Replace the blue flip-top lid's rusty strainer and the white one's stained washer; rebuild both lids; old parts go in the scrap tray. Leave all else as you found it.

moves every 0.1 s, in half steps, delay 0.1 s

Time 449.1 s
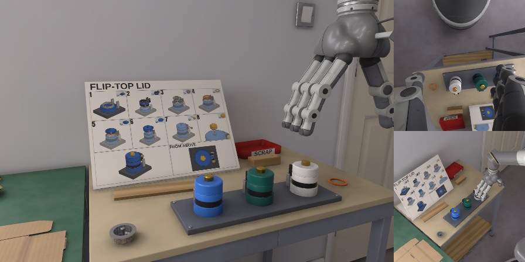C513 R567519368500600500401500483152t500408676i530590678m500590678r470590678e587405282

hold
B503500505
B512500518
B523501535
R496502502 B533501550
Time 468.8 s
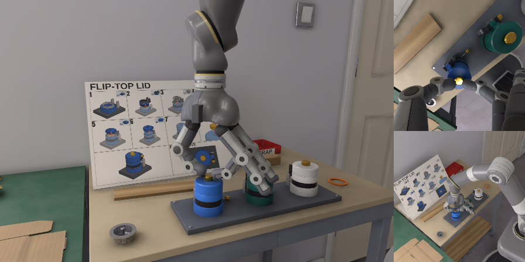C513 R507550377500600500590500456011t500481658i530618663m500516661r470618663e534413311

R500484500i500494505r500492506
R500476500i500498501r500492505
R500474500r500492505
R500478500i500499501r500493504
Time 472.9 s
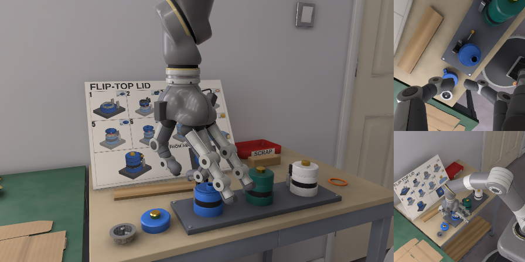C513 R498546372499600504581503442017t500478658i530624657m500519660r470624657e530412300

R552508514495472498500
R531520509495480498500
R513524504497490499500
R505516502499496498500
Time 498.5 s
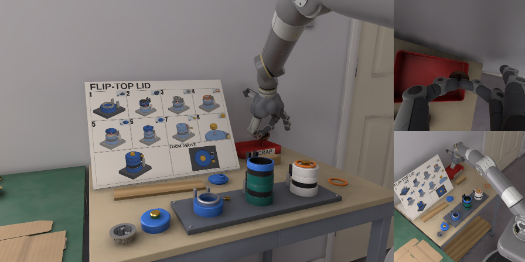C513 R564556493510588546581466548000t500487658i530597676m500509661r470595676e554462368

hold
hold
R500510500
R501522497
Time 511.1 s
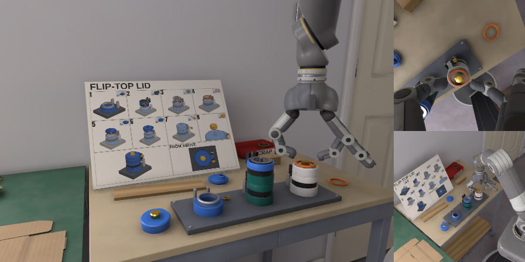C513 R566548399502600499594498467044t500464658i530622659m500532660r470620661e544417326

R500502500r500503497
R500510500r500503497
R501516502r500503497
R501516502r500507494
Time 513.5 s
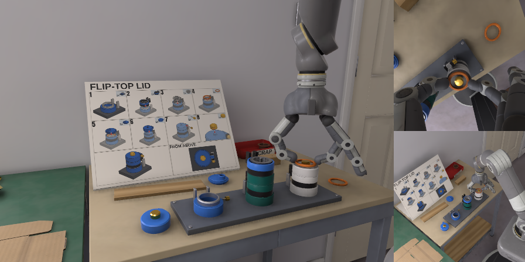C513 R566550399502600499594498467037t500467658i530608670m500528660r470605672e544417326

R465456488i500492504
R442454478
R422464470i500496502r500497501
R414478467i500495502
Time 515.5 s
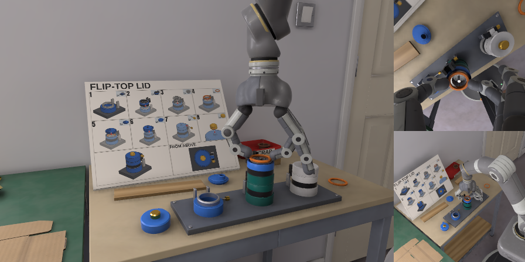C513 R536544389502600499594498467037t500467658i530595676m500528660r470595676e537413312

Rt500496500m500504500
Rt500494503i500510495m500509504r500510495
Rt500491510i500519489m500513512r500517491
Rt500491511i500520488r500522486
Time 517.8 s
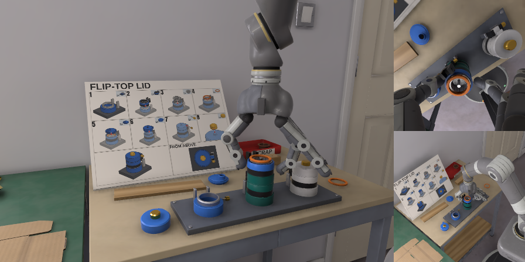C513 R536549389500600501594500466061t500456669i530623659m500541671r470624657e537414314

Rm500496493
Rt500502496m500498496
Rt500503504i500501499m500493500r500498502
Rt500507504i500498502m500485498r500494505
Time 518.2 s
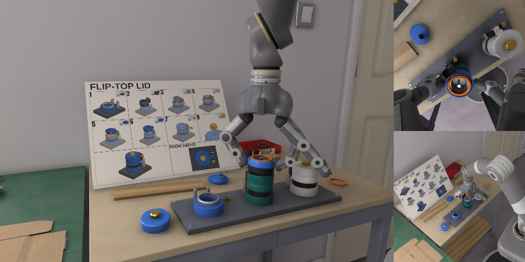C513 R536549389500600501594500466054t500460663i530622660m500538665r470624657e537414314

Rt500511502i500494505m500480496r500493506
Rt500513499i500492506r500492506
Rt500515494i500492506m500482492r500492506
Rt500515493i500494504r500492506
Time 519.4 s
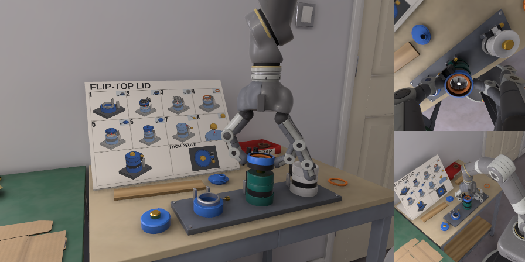C513 R536546388500600501594500466051t500461665i530602674m500535664r470597675e538413313

R500474500
R492472497
R473476491
R448486481
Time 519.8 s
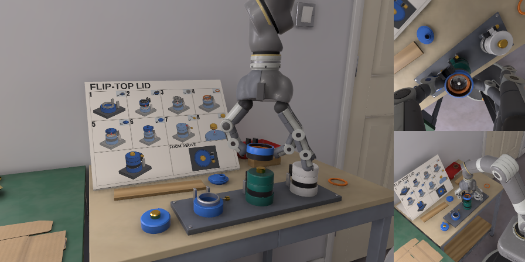C513 R534540388500600501594500466051t500461665i530602674m500535664r470594676e539411309

R423500471
R411516466
R411532464
R424548469
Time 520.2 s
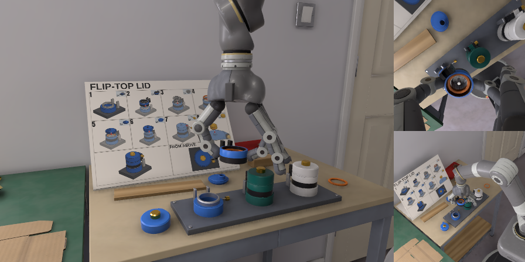C513 R515543381500600501594500466051t500461665i530602674m500535664r470594677e533412305

R445564479498498501500
R467562488
R489546496501500502500
R500526500
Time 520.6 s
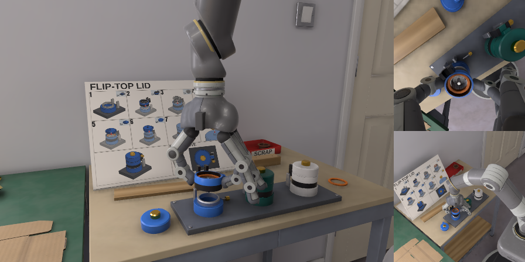C513 R507556377500600500594500467051t500461665i530602674m500535664r470594677e524418308

R502510499
hold
hold
hold
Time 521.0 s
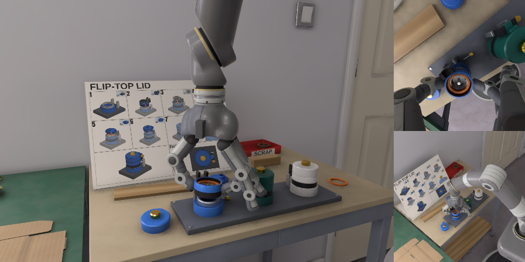C513 R507557377500600500594500467051t500461665i530602674m500535664r470594677e524418309

hold
R500510500509500496500i500506496m500482494
R500520500518498491500
R499520498
R500512500505500497500t500510497i500504497m500487496
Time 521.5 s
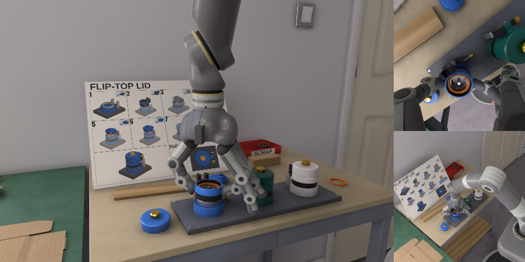C513 R507560377504600508595499468051t500461665i530602674m500535664r470594677e521420306

R504508503t500503499i500501499m500495499
R500506500t500499501i500501500m500500501
Rt500499503i500502499m500502504
Rt500498505m500502506
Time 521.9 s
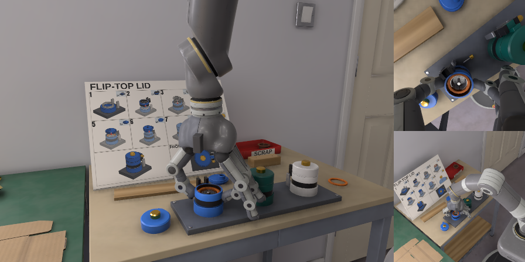C513 R507561378504600509594499467054t500459665i530601675m500537665r470594677e520420306

Rt500499504
Ri500504497m500501503r500506497
R500498500t500500499i500510493m500501501r500515492
R500488500i500516489m500502500r500517491
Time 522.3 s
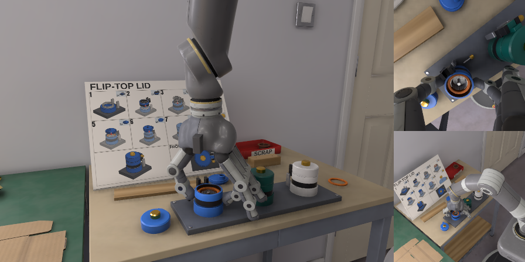C513 R507562378504600509595499467058t500457670i530603674m500539671r470597675e520420306

R500474500t500499499i500515490r500516490
R500450500m500502500r500515489
R501432502t500501497i500511490m500497494r500514489e536470478
R504430509497494499500t500510490m500489489
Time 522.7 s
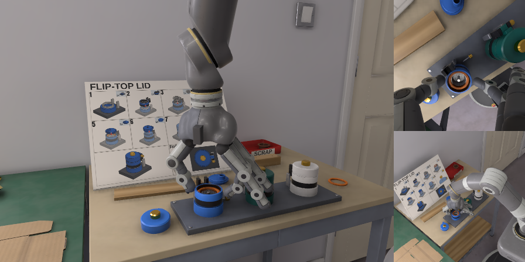C513 R507553378504600509594499467060t500457669i530617664m500541671r470618663e525415302

R508438525496488500500t500511489i500507494m500489490
R513454552496484500500t500509492m500490495
R519470573496480502500m500491499
R523492587495478503500t500502499m500490500
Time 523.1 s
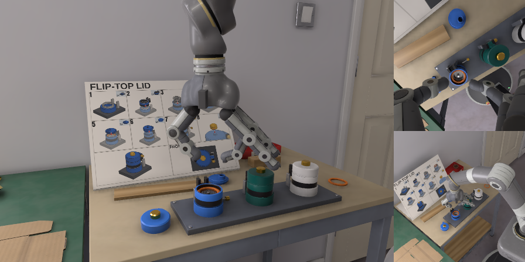C513 R509541386503600507597499477036t500468658i530625656m500528660r470625657e530414306

R522508589495478503500t500502501m500495500
R522522589496478502500t500505502m500496500
R523532587496478502500t500506501m500498500
R522544580496480502500t500505500
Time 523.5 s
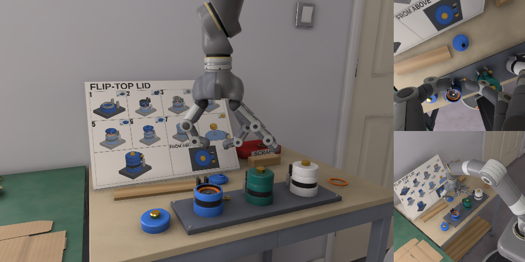C513 R514544405501600503600499494025t500472658i530625657m500521660r470625657e528423323

R520556571496480502500t500505500
R512564550498484501500t500504500
R506566530498488501500t500501499i500499501m500497499r500499501
R502552513t500503498i500496503m500492497r500496504
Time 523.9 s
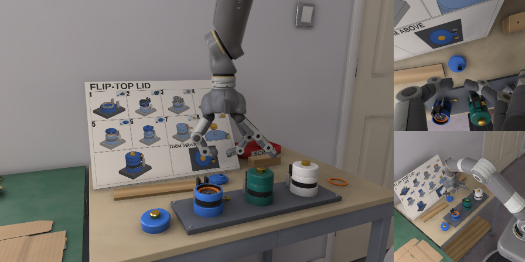C513 R518556419500600500600500508019t500477659i530625657m500519660r470625657e527434338

R501534502503498501500t500501499i500499500m500498499r500499500
R501514497t500502500i500501499m500502501r500501499
R499504498r500504497
Rm500503501r500503497
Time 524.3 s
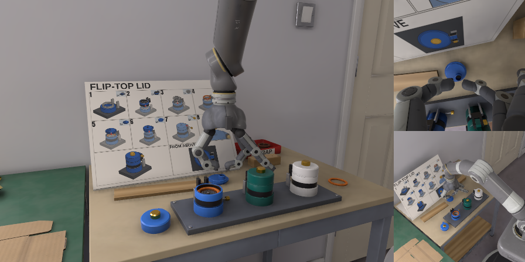C513 R519563420500600500599500510015t500478658i530624657m500517659r470621660e527436340

Rr500502498
R500500500r500501499
R500512500
R499524498
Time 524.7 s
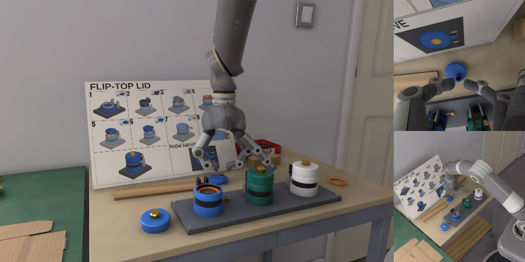C513 R518563420500600500599500510016t500479658i530625657m500519660r470624657e527437340

R499522498
R500512500
hold
R500502500
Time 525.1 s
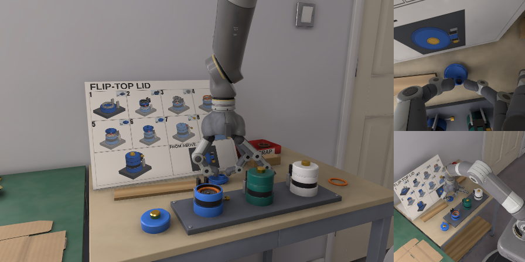C513 R518567419500600500599500510016t500479658i530625657m500519660r470624657e526438341

Rt500504500m500496500
Rt500505500m500495500
Rm500495500
Rt500504500m500495500
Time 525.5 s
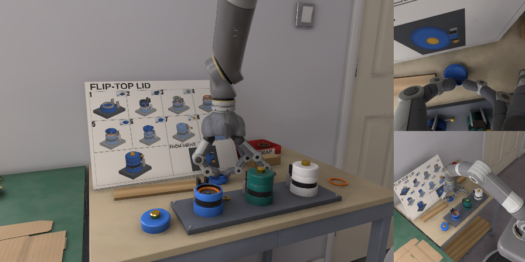C513 R518567419500600500599500510010t500482658i530625657m500516660r470624657e526438341

Rt500500499i500499501m500497498r500499501
Rt500503497i500494505m500492495r500494505
Rt500506496i500493506m500488493r500493506
Rt500507496i500493506r500492506
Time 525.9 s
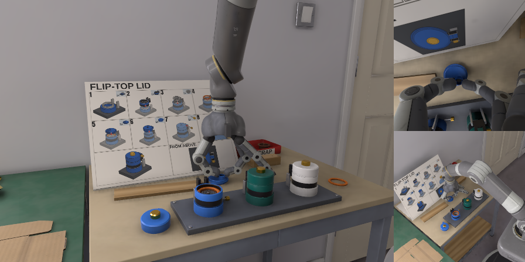C513 R518567419500600500599500510010t500482658i530622660m500515660r470621660e526438341

Rt500508496i500492506m500488494r500492506
Ri500492506r500492506
Ri500492506r500492505
Ri500492505r500492505
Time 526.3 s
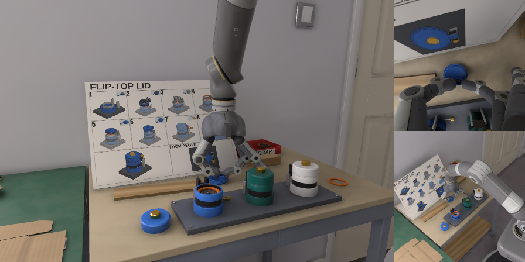C513 R518567419500600500599500510010t500482658i530613667m500515660r470612667e526438341

Ri500492505r500492505
Rr500492505
R500496500i500494503r500492505
R500488500
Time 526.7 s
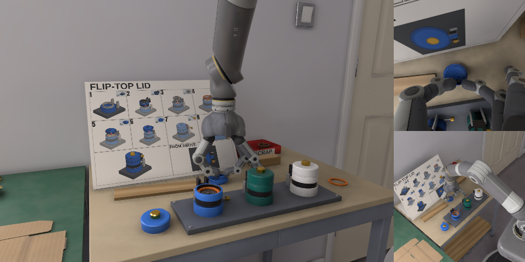C513 R518567419500600500599500510010t500482658i530604672m500515660r470602673e526438341

R500474500i500496502
R501458497500502500500i500495502r500499500
R499436489500506500500
R494420474500512500500
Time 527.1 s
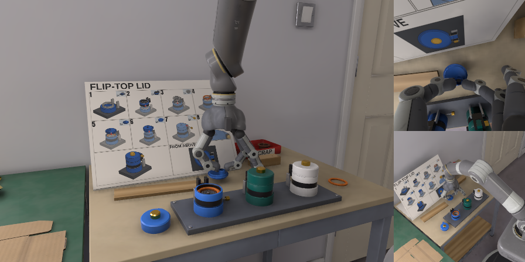C513 R518560419500600500600500509010t500482658i530598675m500515660r470598675e527433337

R487424448500520500500i500497501r500498501
R484438423499526498500
R480454407497528499500
R477468400497528499500
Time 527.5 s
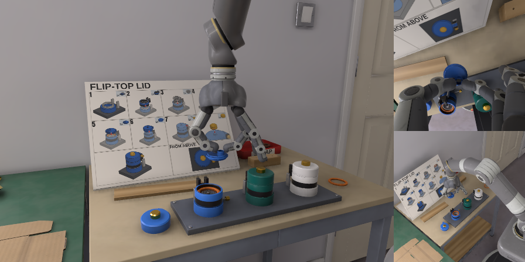C513 R515545406500600501600500492010t500482658i530594676m500515660r470596676e529421321

R477484397499530498500
R477498397499530498500
R479520405498528501500
R483538421498526501500
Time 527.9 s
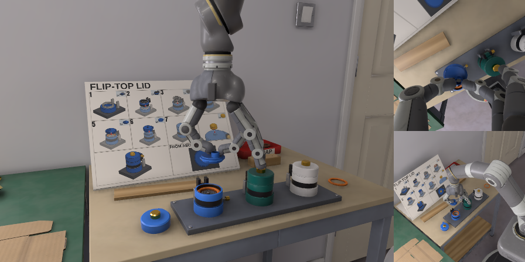C513 R510542383500600501595501470010t500482658i530594676m500515660r470596676e530413305

R490542454499518498500
R495534480499510498500
R498520496
hold
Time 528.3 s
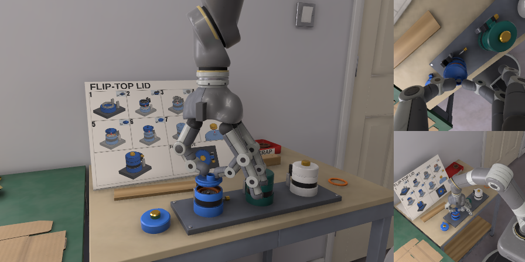C513 R508550375500600500591500459009t500482658i530594676m500515660r470596676e527415304

hold
hold
R500506500500502500500
R500514500500504500500
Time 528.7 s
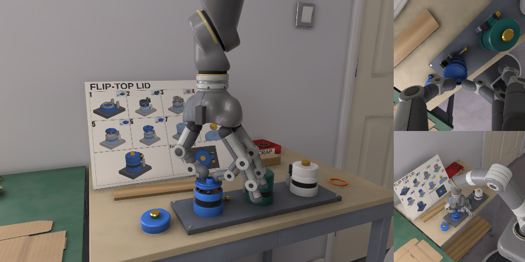C513 R508551375500600500591500458009t500482658i530594676m500515660r470596676e527415304

R501514502t500509495r500499500
R501510502
R502512499
R502518499
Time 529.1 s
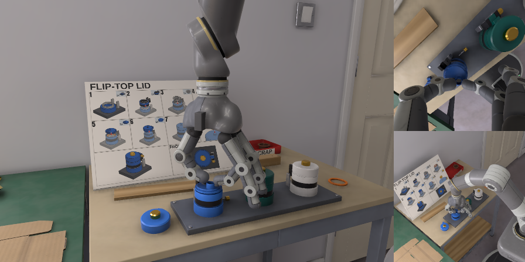C513 R508554375500600500590500457010t500482658i530594676m500515660r470595676e525416305

R502524499
R500532500
R500534500
R502538499
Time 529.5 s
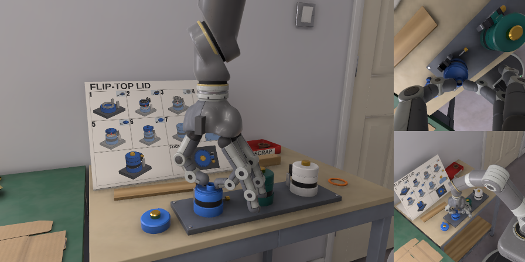C513 R508555375500600501590501457011t500482655i530594676m500517657r470595676e524417306

R502538499t500507499
R504536498
hold
R504528498
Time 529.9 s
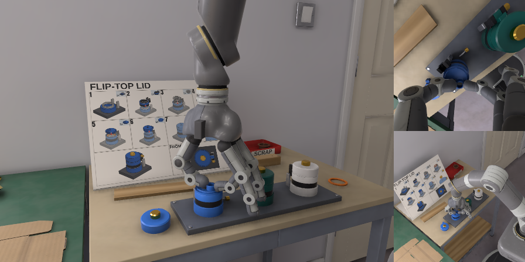C513 R508557375499600501590501457012t500483654i530594676m500518657r470595676e524418307

R504520498
R504510498
R504500498
R502492499
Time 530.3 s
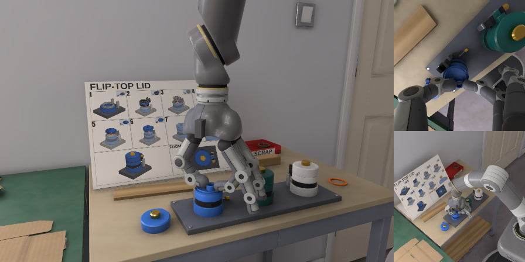C513 R508556375500600501590500457011t500482656i530594676m500516659r470595676e524417306

R502490499
R500490500
R500492500
Ri500502499m500489494r500501499
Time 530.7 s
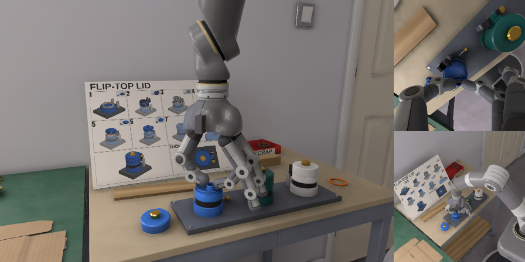C513 R508554375500600500590500457009t500482659i530594676m500515660r470595676e525416305

hold
Rt500508494m500488493
Rt500507496m500490495
Rt500502499i500499500m500496499
Rt500499500m500501500r500499500
R500498500t500497500m500502500
Rt500496500m500504500
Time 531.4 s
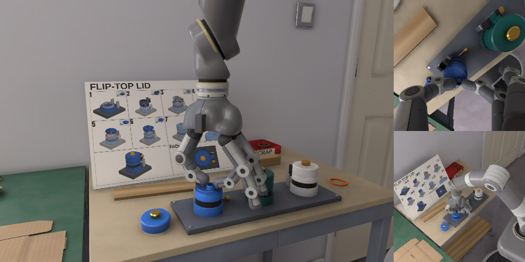C513 R508554375500600500590500457010t500482659i530595676m500515661r470595676e525416305

Rt500496500i500507497m500505500r500507497
Ri500514493r500517491
Ri500521488r500518490
Rr500519488
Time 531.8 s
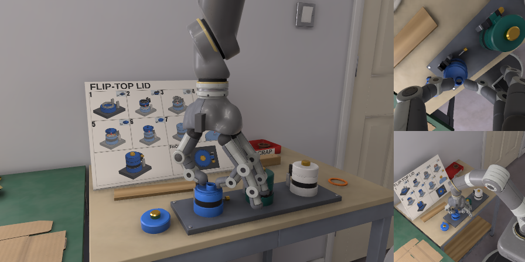C513 R508554375500600500590500457018t500478658i530604671m500520661r470605671e525416305

Ri500513491r500515490
Ri500510493
R500498500i500508494r500505496
R500494500r500502498
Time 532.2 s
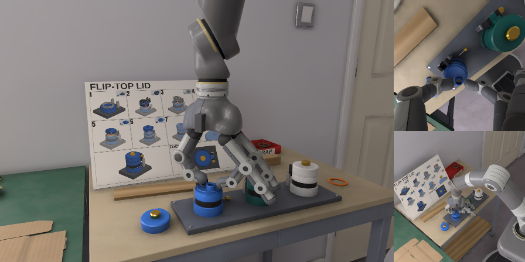C513 R508554375500600500590500457019t500477658i530622660m500520661r470623659e525416305

R500488500
R500482500
R495476498501506502500r500501499
R484472495503512501500
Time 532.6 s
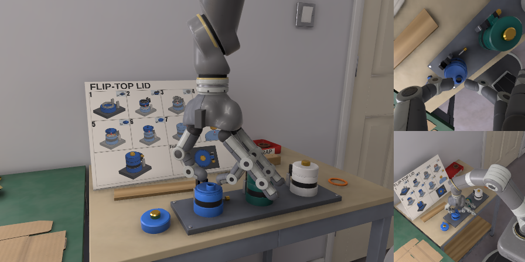C513 R508551375500600500590500457019t500477658i530625657m500520661r470624657e527414303

R461484488504518500500
R437500482504524500500
R425520480504528500500
R421534477507530501500
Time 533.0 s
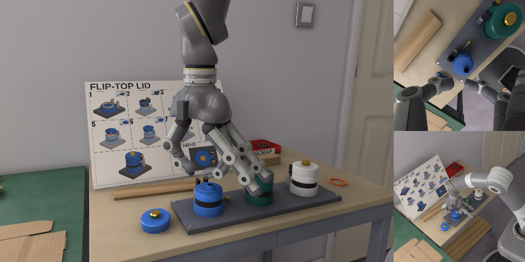C513 R498549372500600503582502443019t500477658i530625657m500520661r470624657e521417297

R424544478507528501500
R435546481507526501500
R456538488504520500500t500501499
R477526494503512501500
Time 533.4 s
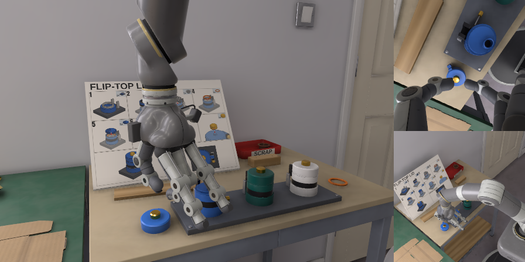C513 R482558368501600508568505427019t500477658i530625657m500520661r470624657e509425292

R492514497501506502500
hold
hold
hold
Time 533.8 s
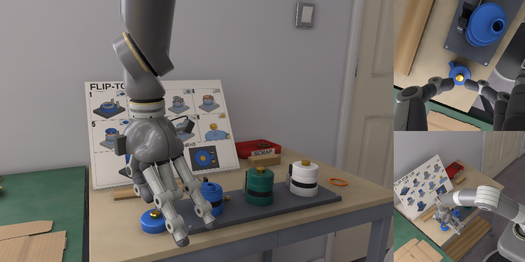C513 R481561367501600509565506424019t500478658i530625657m500520661r470624657e507426292

hold
R500512500
R502524499
R502522499
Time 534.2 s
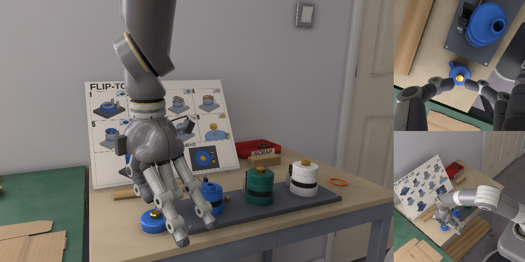C513 R481563367501600509565506424019t500478658i530625657m500520661r470624657e506428293

R502512499
R500506500
hold
hold
